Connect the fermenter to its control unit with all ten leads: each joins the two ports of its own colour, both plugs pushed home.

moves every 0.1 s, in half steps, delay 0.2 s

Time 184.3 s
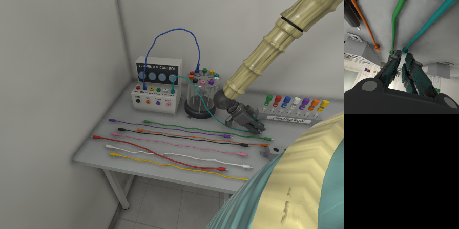C541 R598641390578561488516500599013e606500381

R496500499498500489500e475514509
R494502501497500477500
R491504502495500470500
R491504502495500470500e426540518
R492506500497498477500e448534513
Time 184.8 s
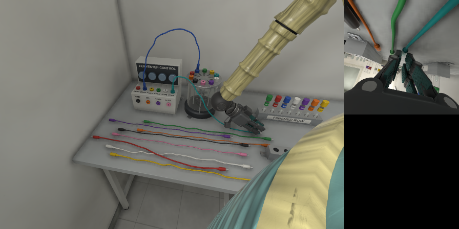C541 R597641390583554487516499599013e600502383

R494510501499498485500e465526508
R498514500499500494500e480520506
R500518500
hold
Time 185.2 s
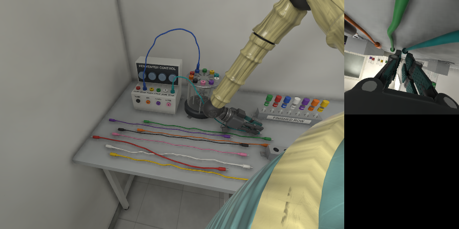C541 R595641390592537486515499599014e588509385

hold
hold
hold
R500504498500500502493
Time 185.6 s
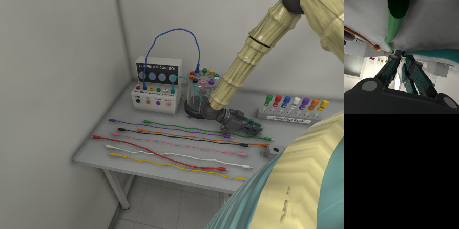C541 R595643390592536486515500599014e586511386

R500504498500500502493
R500504498500500502493
hold
hold
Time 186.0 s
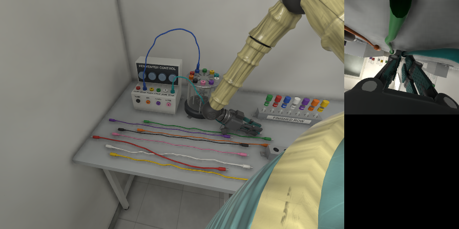C541 R595643390592536486515500599013e586511386

hold
R500478498
R499450496501502504500e524450485
R491428486505504513500e547426474
R483420476509506523500e564408461
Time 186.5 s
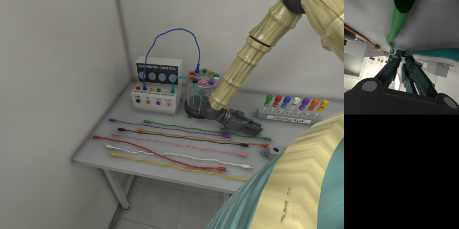C541 R595642390592537486515500599012e587510385

R479416468512508529500e579400451
R477414468511508531500e591404443
R474416478513508534500e596416438
R474422490513510534500e596430438
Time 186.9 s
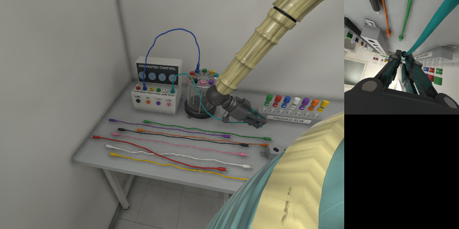C541 R592625385584552486519496598012e600490377

R472426508511510533500e594446440
R470432524511508533500e591460443
R470436534513508534500e585474450
R469438544513508534500e580484455
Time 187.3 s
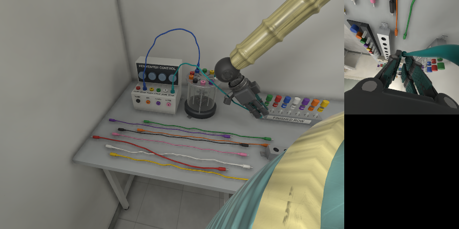C541 R586607383568573488526492596012e621474364

R467442554513508534500e575494462
R468444560513506534500e567504468
R466446566515506534500e562508473
R467448570515508534500e554514480
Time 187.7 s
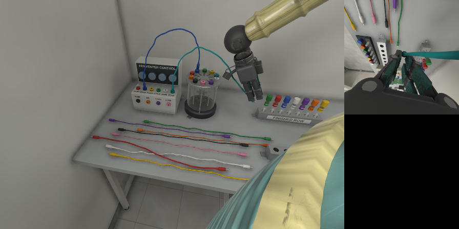C541 R580593392546589492534491594012e639470354

R466448574513508534500e546520486
R465448578513506534500e542522489
R465448578515506534500e538524494
R464450576515508534500e533526497
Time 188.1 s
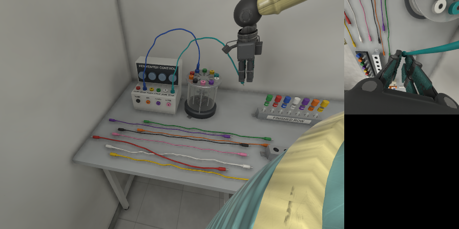C541 R572582408521598499541492591012e650473349

R464456574515508534500e531528501
R465468570515508534500e528532504
R466496558515506534500
R468528542513506532500
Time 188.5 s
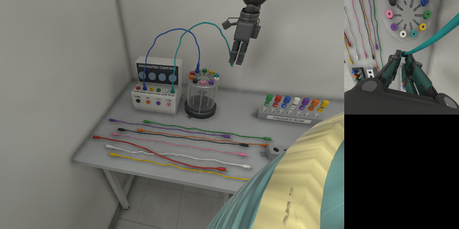C541 R565571424496600508548494588012e657479349

R472544524512506527500
R478548513509504523500
R487532503505502513500
hold
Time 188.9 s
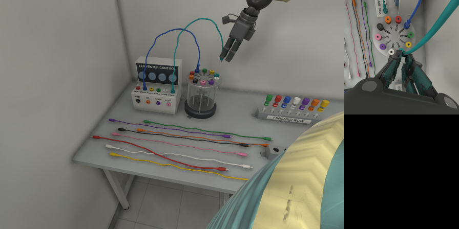C541 R558574435474595518553498585012e662487351

hold
hold
hold
hold
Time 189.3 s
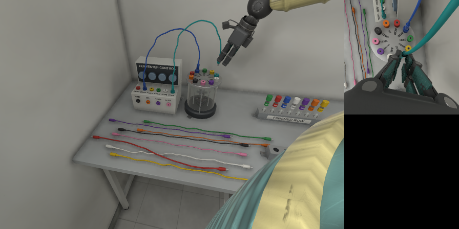C541 R557578435469593521554499584012e664489351

R498502500
hold
R498500500
hold
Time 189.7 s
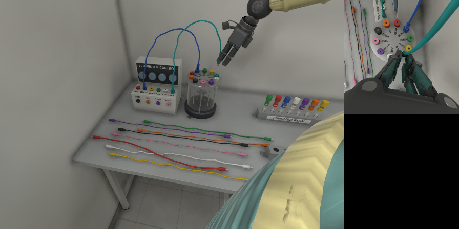C541 R557578435469593521554499584012e664489352

hold
R502520499e503512505
R504540499498502501500e504520509
R504542501e502518511
R500532500e498510508
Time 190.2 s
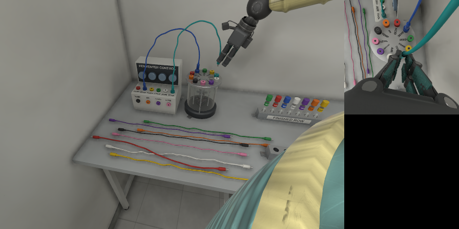C541 R557580435469593521554499584012e664490352

R499524498e496506507
R499520498e497506505
R498516500e497504505
R500514500e499504504
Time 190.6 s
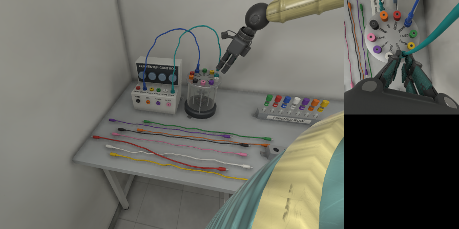C541 R558588435468593520555501584012e664493354

R500508500e500504502
hold
hold
hold
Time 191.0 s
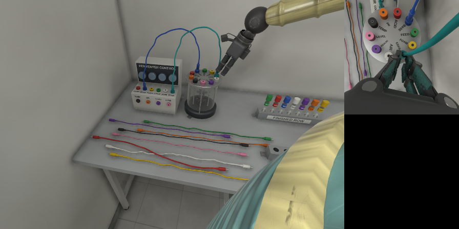C541 R558590435468592520555500584012e664494354

R502516499499500496500
R504528499497500495500
R507536497494502492500
R509544498492502492500
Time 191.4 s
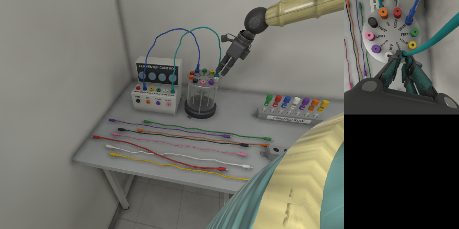C541 R558591435468593521555500584012e664494355

R509542498
hold
hold
R505528497494500492500
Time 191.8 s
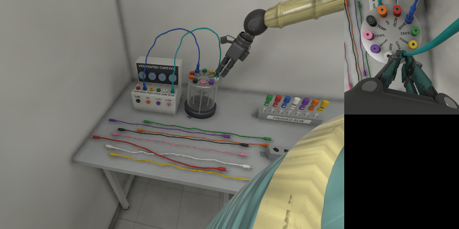C541 R558592435469593520555500583012e663494355

R502516499497498495500
R500506498499498498500
R498498500e501502502
R498496500500500500500e501502502
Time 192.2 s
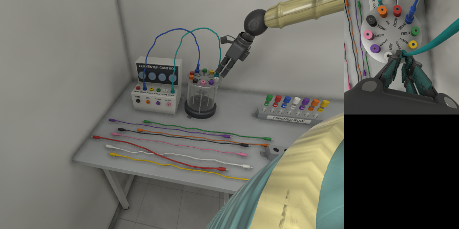C541 R558592435468593520555500584012e663494355

R499496498500500500500e502500500
Re502500499
hold
R500496498500500500514
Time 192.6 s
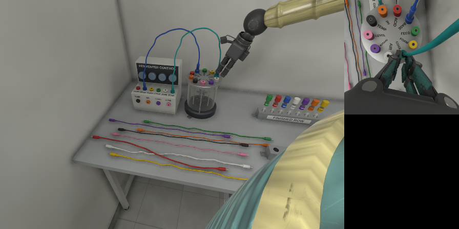C541 R558592435469593520555500584012e663494355

hold
hold
hold
R500498498
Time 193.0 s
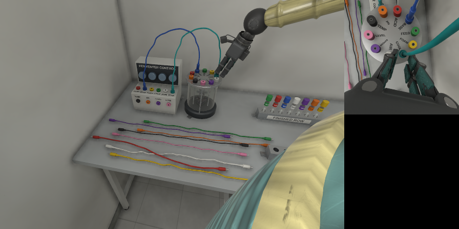C541 R558591435469593520555500584027e663494355

R512484491498502501500
R527466482495504503500
R534448475488510507500
R533442473479518512500
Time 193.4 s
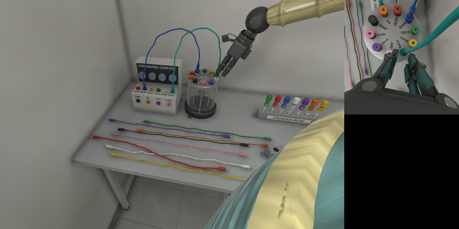C541 R560589434469593519556502583027e665494354

R522444466474524515500
R508452457474524515500e538512470
R495464443474524515500
R482472434476526515500
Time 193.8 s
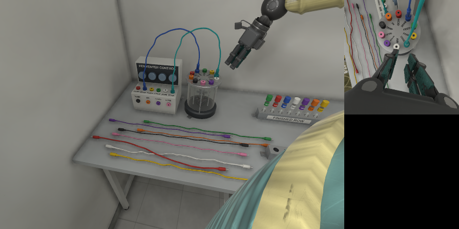C541 R566577427462592510566519573027e674495346

R475476429476526515500
R472478426476526515500
R470480425478526515500e529510474
R470480423480526516500
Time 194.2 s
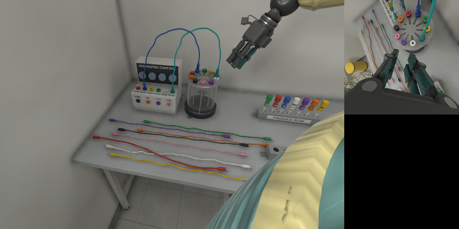C541 R562571413453588503575538554027e681496339

R471480421478528515500
R470478423478530515500
R468482427480530514500
R468486433483530512500e512492474
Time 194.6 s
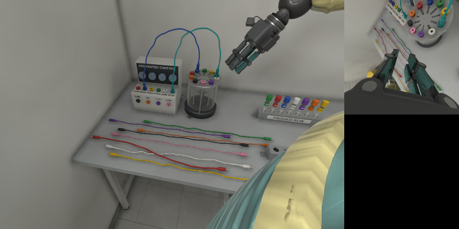C541 R556567396444583501579554530027e687497333

R466492441481530510500e506486481
R467500449481530510500e495474487
R465506457481530510500e484462490
R463510465481530510500e472454496
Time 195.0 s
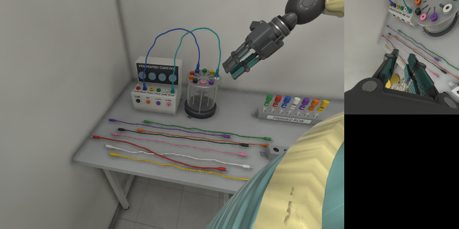C541 R549565382437578504578563503027e689494327

R462516471482530508500e461444501
R460520476480530508500e447434506
R458526484480532508500e432428511
R459530492482532506500
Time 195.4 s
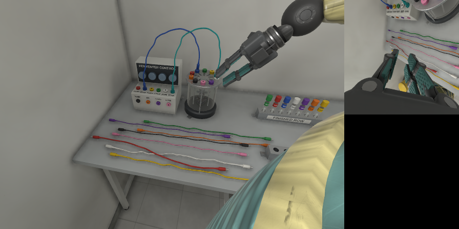C541 R541568375434574509571566476027e683483326

R458536496482530506500
R456540502482530506500
R457544509480532506500
R456546514480532506500
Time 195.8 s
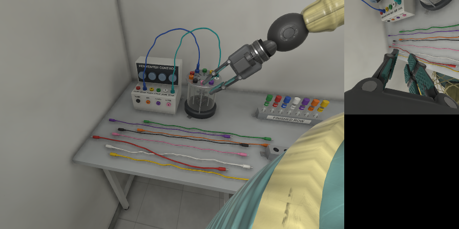C541 R531575373433573514559564450027e665466329

R454552520482532506500
R453556524480532506500
R452558528481530504500
R454560530481530504500e393510555
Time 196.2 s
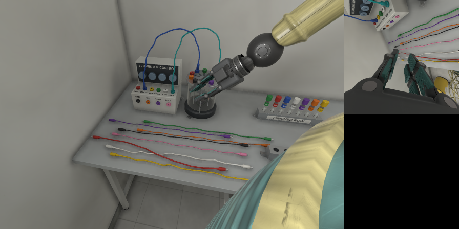C541 R521586377434572520541557429027e637454338

R453564534479530503500e406524560
R451566534476528505500e422540562
R451564534474526504500e437548559
R453564534472526504500
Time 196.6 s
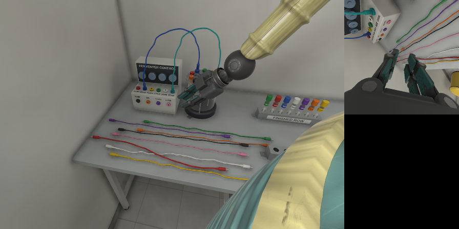C541 R511600384437574522521544413027e614457350

R451562534472526504500
R451564534474524504500
R451562534474522506500
R453562534472522508500
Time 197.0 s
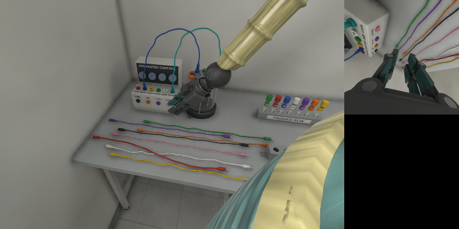C541 R500614391439577519502525403027e602469363

R457560533472522508500
R463552528476518507500
R476530515487510505500
R493508504495504503500
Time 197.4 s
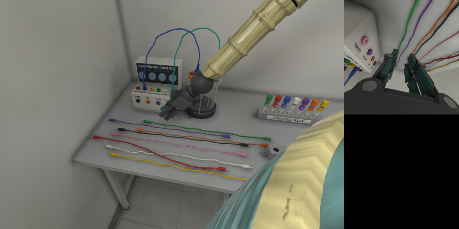C541 R490628399438577513484504401027e598486375

hold
hold
hold
hold
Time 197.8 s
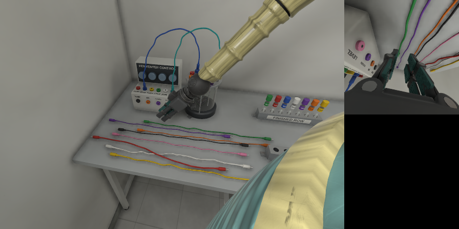C541 R488630400437577512481499402027e598493379

R478506505503500513495
R457514510506500528500
R451522517506500534500e574642542
R450518519506500534500e574650534
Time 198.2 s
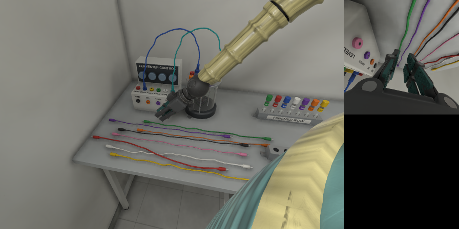C541 R484631401432572513481500402022e601497380

R449514515506498534500e568654524
R451514515508500535500e556656515
R458520515507500532500e546658506
R464522512506500528500
